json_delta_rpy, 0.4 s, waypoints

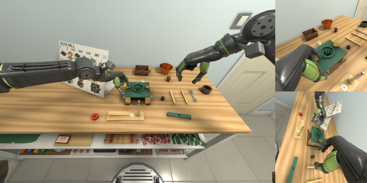R 427 -212 243, 0 1 -100, 43 90 1, 40, tips 15 19 124, 24 74 125, 7 75 125, -10 41 66, -21 39 59. L 480 65 134, -15 -44 -88, -95 32 1, 31, tips 15 -15 125, 15 -78 126, 6 -44 75, -10 -40 66, -21 -39 59. Base. Head 0 46. Camera 104 0 499, 70 0 -72, 0 -100 0

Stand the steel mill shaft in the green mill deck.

{"right": {"position": {"x": 0.2, "y": -0.2, "z": 0.0}, "grip": 0.41, "thumb": {"thumb_x": 0.0, "thumb_y": 0.4, "thumb_z": 0.0}, "index": {"index_x": 0.0, "index_y": 0.5, "index_z": -0.4}, "middle": {"middle_x": 0.1, "middle_y": 0.5, "middle_z": 0.0}, "ring": {"ring_x": 0.0, "ring_y": -0.1, "ring_z": -0.5}, "little": {"little_x": -0.6, "little_y": 0.1, "little_z": -0.1}}, "left": {"position": {"x": -41.9, "y": -6.7, "z": -16.3}, "rotation": {"roll": 0.0, "pitch": 0.0, "yaw": 2.0}, "grip": 0.18, "thumb": {"thumb_x": -0.1, "thumb_y": -9.6, "thumb_z": 0.0}, "index": {"index_x": 0.0, "index_y": 10.4, "index_z": 0.1}, "middle": {"middle_x": 0.0, "middle_y": 0.1, "middle_z": 0.5}, "ring": {"ring_x": 0.0, "ring_y": 0.0, "ring_z": -0.4}, "little": {"little_x": 0.3, "little_y": 0.0, "little_z": 0.0}}, "head": {"pan": 0.1, "tilt": 0.0}}
